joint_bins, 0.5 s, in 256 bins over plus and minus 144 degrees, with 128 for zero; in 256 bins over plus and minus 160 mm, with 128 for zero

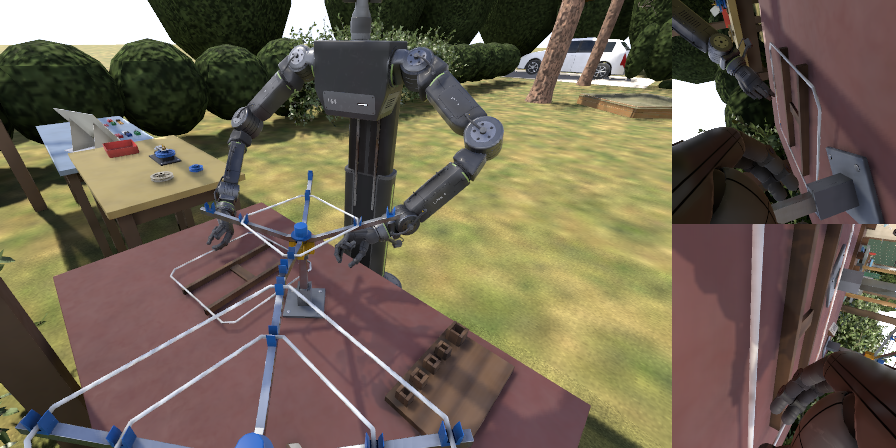R joints 31 42 -72 64 37 10 -54, 571 -265 46, 82 -20 -54, 18 98 -10, 24, tips 13 22 104, 20 58 105, 6 58 105, -8 34 55, -18 33 50. L joints 44 55 -96 89 58 18 -67, 497 196 108, 84 -10 -54, 9 100 -5, 25, tips 13 -20 104, 20 -57 105, 6 -57 105, -8 -34 55, -18 -33 50. Torso joints 841. Base. Camera 1106 507 641, -75 -42 -52, -49 87 1

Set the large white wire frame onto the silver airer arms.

128 128 128 128 128 128 128 72 128 124 128 128 129 128 128 130 128 128 127 129 128 128 130 126 110 133 113 126 120 123 53 128 126 128 128 130 128 128 130 127 128 129 128 128 127 128 128 128 128 128
